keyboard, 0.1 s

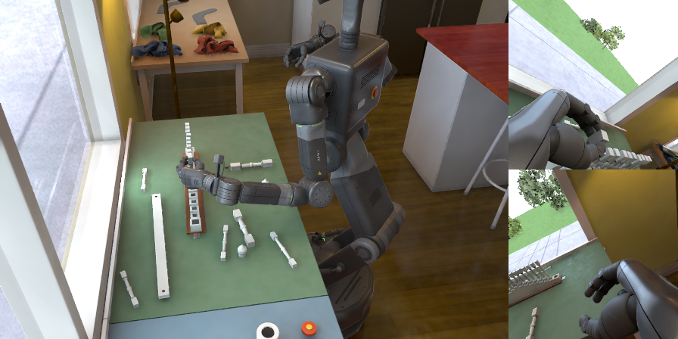R 169 816 1890, -32 50 -81, -93 0 37, 24, tips 15 27 124, 24 66 125, 6 66 125, -10 40 66, -22 39 59. L -217 881 1245, -18 11 98, 98 -3 18, 10, tips 15 -33 124, 24 -57 126, 6 -59 125, -10 -43 56, -22 -42 51. Base. Camera 1893, 0 59 80, 100 0 0

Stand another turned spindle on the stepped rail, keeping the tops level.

L> a1 f3 w3 x10
